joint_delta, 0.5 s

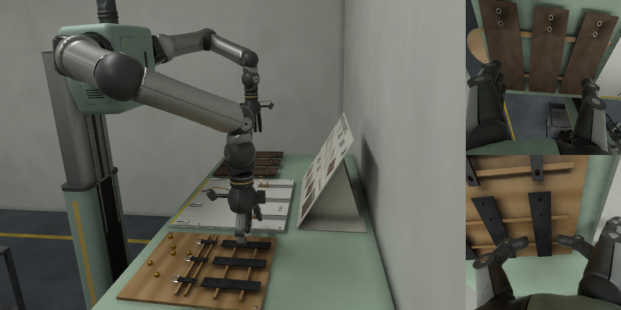R joints 81 47 -109 86 -64 -5 40, 537 -321 29, 1 0 -100, 1 100 0, 42, tips 0 -32 129, 23 100 132, 0 28 130, -23 101 131. L joints 112 67 -129 111 -70 2 -138, 444 398 146, -1 0 -100, 1 -100 0, 126, tips 0 76 145, 23 -74 147, 0 -74 147, -23 -74 147. Torso joints 857. Base. Camera 718 -1165 505, -22 94 -28, 98 21 -6

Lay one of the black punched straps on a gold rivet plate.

R480496499485521496494501t500501500i500502498m500501501r500502498 B500500500
